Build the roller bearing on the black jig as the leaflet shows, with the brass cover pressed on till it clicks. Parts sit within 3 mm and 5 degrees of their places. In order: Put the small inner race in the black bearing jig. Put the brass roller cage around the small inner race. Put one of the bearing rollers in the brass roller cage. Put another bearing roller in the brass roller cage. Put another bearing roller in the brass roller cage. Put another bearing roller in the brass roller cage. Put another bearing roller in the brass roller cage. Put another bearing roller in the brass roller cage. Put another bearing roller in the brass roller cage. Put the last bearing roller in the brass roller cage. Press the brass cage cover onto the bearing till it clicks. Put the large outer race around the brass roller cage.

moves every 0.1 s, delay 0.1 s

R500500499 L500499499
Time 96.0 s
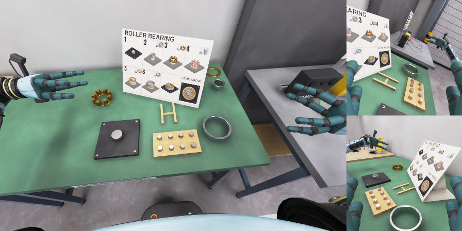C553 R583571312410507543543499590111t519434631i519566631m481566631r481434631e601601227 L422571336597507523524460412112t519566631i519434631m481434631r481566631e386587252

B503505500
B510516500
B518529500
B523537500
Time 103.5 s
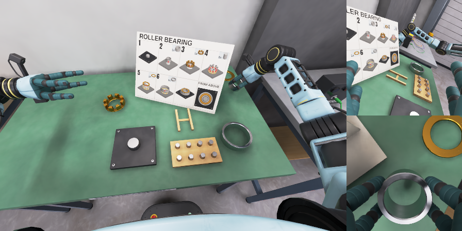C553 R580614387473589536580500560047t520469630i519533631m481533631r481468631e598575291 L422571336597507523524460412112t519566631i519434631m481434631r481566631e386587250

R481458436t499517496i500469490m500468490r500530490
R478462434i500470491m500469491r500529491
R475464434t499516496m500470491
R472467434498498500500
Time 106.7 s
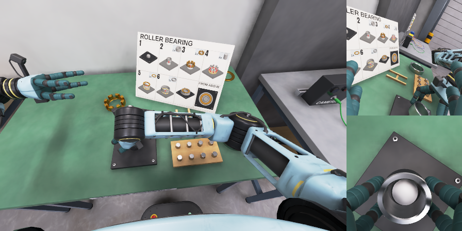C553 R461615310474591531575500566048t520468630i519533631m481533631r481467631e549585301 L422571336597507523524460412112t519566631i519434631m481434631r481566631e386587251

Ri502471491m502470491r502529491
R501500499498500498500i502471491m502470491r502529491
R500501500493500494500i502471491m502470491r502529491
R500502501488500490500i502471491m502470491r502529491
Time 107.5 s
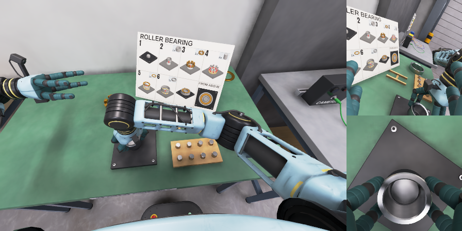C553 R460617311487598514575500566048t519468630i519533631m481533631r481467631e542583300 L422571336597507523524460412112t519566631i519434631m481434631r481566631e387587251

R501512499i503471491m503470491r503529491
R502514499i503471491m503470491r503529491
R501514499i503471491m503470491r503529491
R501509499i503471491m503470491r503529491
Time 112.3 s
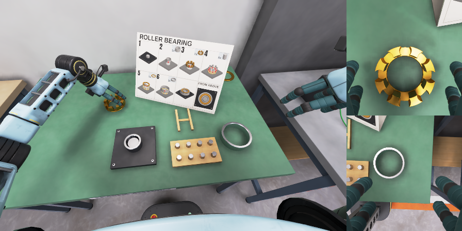C553 R582564308495595530599500516078t519452631i519547631m481547631r481453631e625541233 L424618369516594531589500455112t519565631i519435631m481435631r481565631e397577278

hold
L500499498
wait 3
L499500499
hold
L499503499
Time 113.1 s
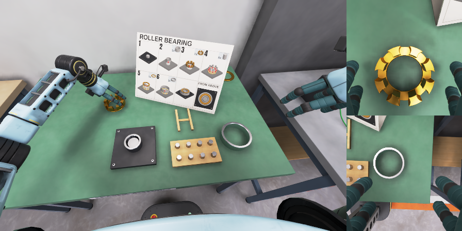C553 R582564308495595530599500516078t519452631i519547631m481547631r481453631e625541233 L424618369516594531589500455112t519565631i519435631m481435631r481565631e397577278

L500509498
L500516498
L500523498500501500500
L500524499
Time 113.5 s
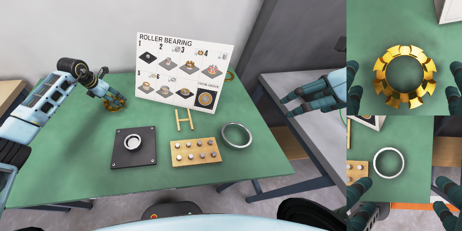C553 R582564308495595530599500516078t519452631i519547631m481547631r481453631e625541233 L424623369516594531589500455112t519565631i519435631m481435631r481565631e397578278

L500520499
L500513499
L500507499500500500500
hold
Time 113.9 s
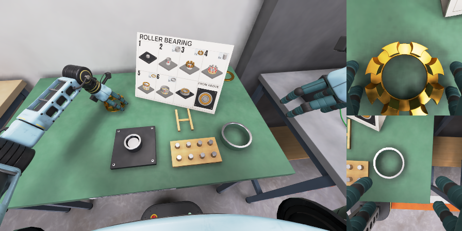C553 R582564308495595530599500516078t519452631i519547631m481547631r481453631e625541233 L424628369516594530589500454112t519565631i519435631m481435631r481565631e398580277

hold
hold
Lt500494500i500506500m500506500r500494500
L499500499t500488500i500512500m500512500r500488500
Lt500488500i500512500m500512500r500488500
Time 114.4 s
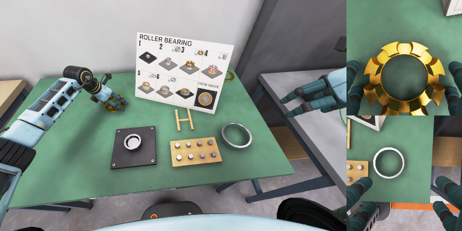C553 R582564308495595530599500516078t519452631i519547631m481547631r481453631e625541233 L424628369516594530589500454108t519561631i519438631m481438631r481562631e398580277

Lt500489500i500511500m500511500r500489500
Lt500496501i500507501m500507501r500493501
L500498499t500483501i500528501m500527501r500473501
L500492499t500466498i500552492m500552492r500449492
L500483498t500456493i500564482m500564482r500436482
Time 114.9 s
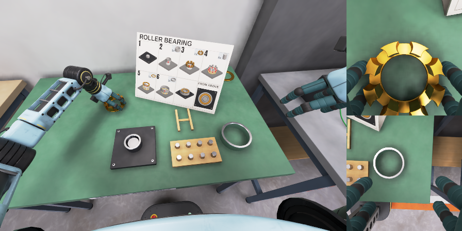C553 R582564308495595530599500516078t519452631i519547631m481547631r481453631e625541233 L424628369516594530589500454086t519551632i519449632m481449632r481551632e398580277

L501469496500501500500m500563481r500437481
L504457492500502500500m500562482r500438482
L512454479500504500500t499461494i500560484m500560484r500441484
L520458465499505500500t499463496i500558486m500558486r500443486
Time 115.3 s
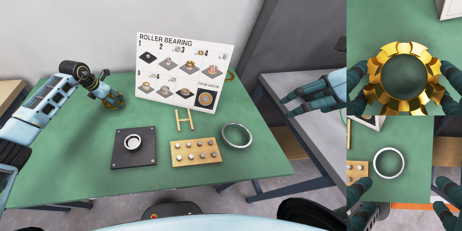C553 R582564308495595530599500516078t519452631i519547631m481547631r481453631e625541233 L425619367516594530588500453084t519549631i519450632m481450632r481549632e396576277

L528471452499505500500t499464496i500556487m500556487r500445487e482501481
L532482445499505500500t499465496i500555488m500554488r500446488e483505478
L535491441499505500500i500554488r500447488
L535496440499505500500t499466497i500554489r500447489
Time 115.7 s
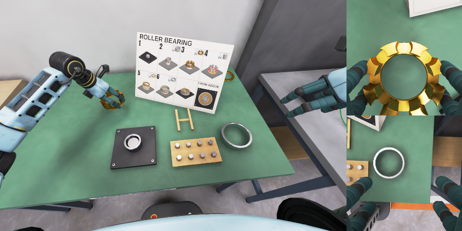C553 R582564308495595530599500516078t519452631i519547631m481547631r481453631e625541233 L432610356517594529586501449084t519549631i519449632m481450632r481550632e391576272

L536499439498505500500
L536501439498505500500i500553489m500553489r500448489
L536503439498506500500
L535505439498506500500
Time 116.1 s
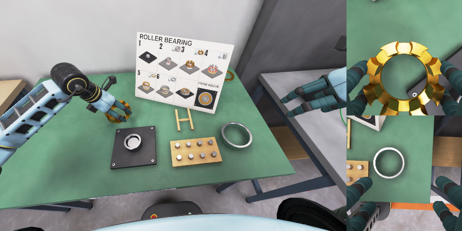C553 R582563308495595530599500516078t519452631i519547631m481547631r481453631e625541234 L443610337518594528583501445084t519549631i519449632m481450632r481550632e386577265

L535506441498506500500
L533507444498505500500
L527506455499505500500
L519505466
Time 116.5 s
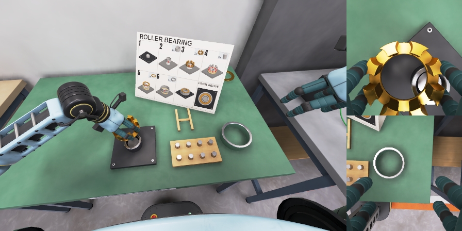C553 R582563308495595530599500516078t519452631i519547631m481547631r481453631e625541234 L455612317519595526580501440084t519549631i519449632m481450632r481550632e385579260

L511502480
hold
hold
hold
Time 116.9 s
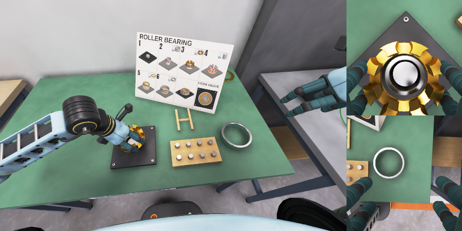C553 R582564308495595530599500516078t519452631i519547631m481547631r481453631e625541234 L459613311519595525578501438084t519549631i519449632m481450632r481550632e385580260

L500499498
hold
L500501498
L500504499499501499500
L500506499
L499508499
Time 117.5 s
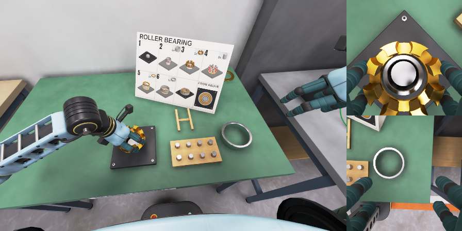C553 R582564308495595530599500516078t519452631i519547631m481547631r481453631e625541234 L460614311520595524578500437084t519549631i519449632m481450632r481550632e385580259

L499510499
L499513499
L500516499
L500517499
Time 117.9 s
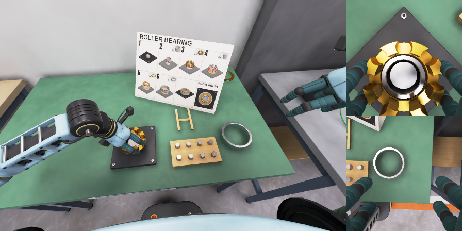C553 R582564308495595530599500516078t519452631i519547631m481547631r481453631e625541234 L459617311520595524578499437084t519549631i519449632m481450632r481550632e385581258

L500516499
L499513498i501554489m501553489r501448489
L500509499i501554489m501553489r501448489
Li501554489m501553489r501448489
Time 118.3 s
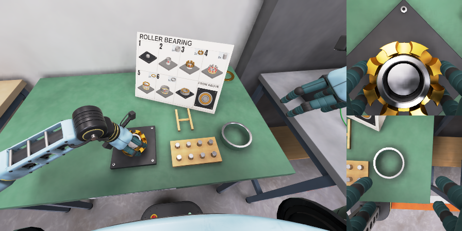C553 R582564308495595530599500516078t519452631i519547631m481547631r481453631e625541234 L460623311520595524577499437084t519549631i519449632m481450632r481550632e385582257

Li501554489m501553489r501448489
Li501554489m501553489r501448489
Li501554489m501553489r501448489
Li501554489m501553489r501448489
L499500499t499474499i501542495m501541495r501460495
Lt500491501i500514501m500514501r500486501
L499499499t500501500i500499500m500499500r500501500
L500494499t500503500i500497500m500497500r500503500
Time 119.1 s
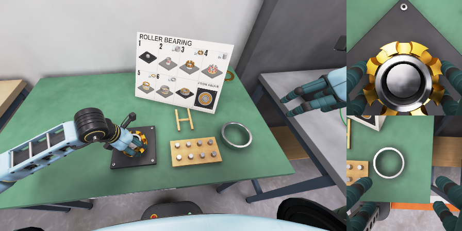C553 R582564308495595530599500516078t519452631i519547631m481547631r481453631e625541234 L459624311520595524578500437087t519551631i519448632m481448632r481551632e385583257

L499488499t500504500i500496500m500495500r500505500
L500476499t500513500i500488500m500487500r500513500
L499469498m500488499r500513499
L500468499t499507499i500493499m500494499r500507499
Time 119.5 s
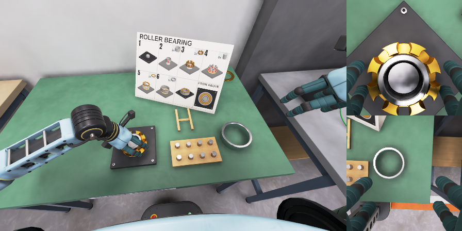C553 R582564308495595530599500516078t519452631i519547631m481547631r481453631e625541234 L459618311520595524578499437110t520563631i519437632m481437632r481562632e385581258

L500474499
L500484499t499500500
hold
hold
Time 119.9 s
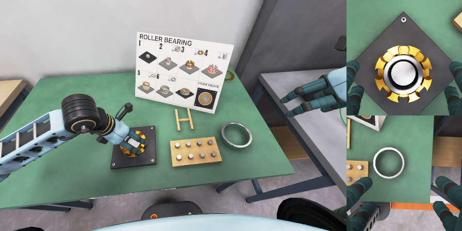C553 R582564308495595530599500516078t519452631i519547631m481547631r481453631e625541234 L459612311520595524578499437112t518564631i519436631m481436631r481564631e385580260

hold
hold
L507498500t500488500i500512500m500512500r500489500
L517497500501501499500
L534495501502503499500t500489500i500512500m500511500r500489500
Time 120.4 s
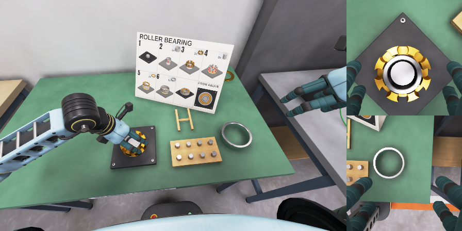C553 R582563308495595530599500516078t519452631i519547631m481547631r481453631e625541234 L461611311521595524577499437095t518555632i519444631m481445632r481556632e386580262

L549494502502505498500t500489499i500511499m500510499r500490499e537519534
L561493503502506498500t500489500i500511500m500511500r500490500e548520541
L568493503503507497500t500489500i500512500m500511500r500489500
L570495502503507497500t500488500i500513500m500512500r500489500
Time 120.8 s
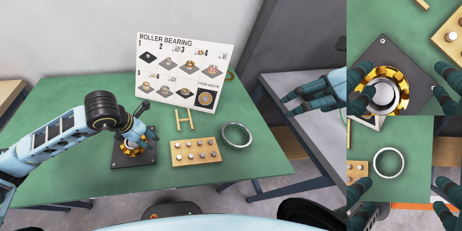C553 R582564308495595530599500516078t519452631i519547631m481547631r481453631e625541234 L479610312524594524574499432070t518542631i519456631m481457631r481545631e399586274

L571496502503507497500t500488500i500512500m500511500r500489500
L571497502503507497500t500488500i500512500m500512500r500489500
L571498502503506497500t500495500i500505500m500510500r500488500e559503526
L571500502503506497500t500496500i500505500m500505500r500495500e559501521
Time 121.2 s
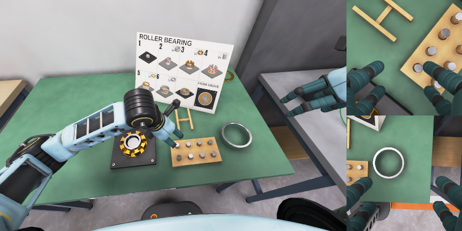C553 R582564308495595530599500516078t519452631i519547631m481547631r481453631e625541234 L499609313527593525569499428045t518529631i519469631m481468631r481534632e413588282

L571502502503506497500i500504500m500504500r500495500e559500516
L571504502504506497500t500493499i500510498m500509498r500491498e557497512
L569507502504506496500t500499500i500503500m500502500r500497500e554496508
L562513502503506496500e547498503
